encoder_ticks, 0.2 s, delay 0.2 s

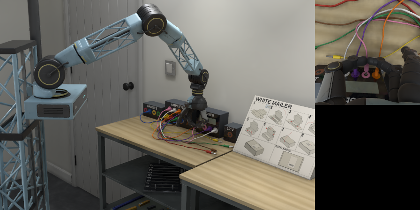R joints -8 59 29 85 -36 47 -86, 737 324 62, -2 -3 -100, -73 68 -1, 0, tips 0 -13 158, 30 101 173, 0 8 161, -30 101 173. Torso joints 655. Base. Camera 548 -1797 757, -1 97 -26, 100 1 1
1962,2719,2375,3021,1639,2586,1065,0,0,-13,158,30,101,173,0,8,161,-30,101,173,655,0,0,2048

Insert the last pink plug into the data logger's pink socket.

1947,2747,2364,2993,1631,2578,1069,0,0,2,148,30,96,175,0,-17,144,-30,97,175,655,0,0,2048
